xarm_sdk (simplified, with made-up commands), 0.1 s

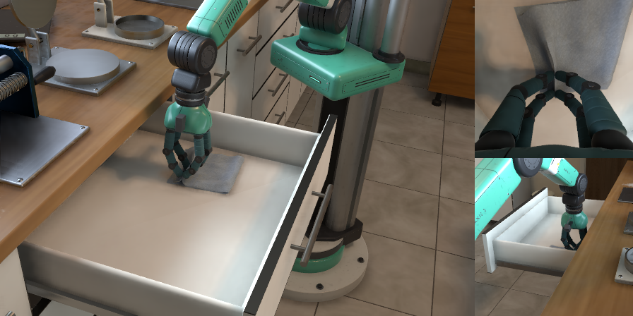R 647 245 763, 9 6 -99, -59 81 0, 0, tips 19 -6 148, 18 10 148, -18 9 149, -18 -6 149. Camera 1143 1090 1433, -50 -67 -55, -82 57 5
arm.set_servo_cartesian([646.9, 244.7, 762.6, -179.8, 6.2, -143.6])
arm.set_gripper_position(0)
arm.move_thumb(18.5, -5.6, 148.0)
arm.move_index(18.4, 9.6, 148.0)
arm.move_middle(-18.4, 8.7, 148.7)
arm.move_ring(-18.4, -6.4, 149.1)

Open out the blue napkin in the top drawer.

arm.set_servo_cartesian([643.4, 250.2, 781.4, -179.7, 6.3, -143.6])
arm.move_thumb(18.5, 5.9, 143.0)
arm.move_index(18.4, -6.5, 141.0)
arm.move_middle(-18.4, -7.6, 141.2)
arm.move_ring(-18.4, 10.5, 141.2)
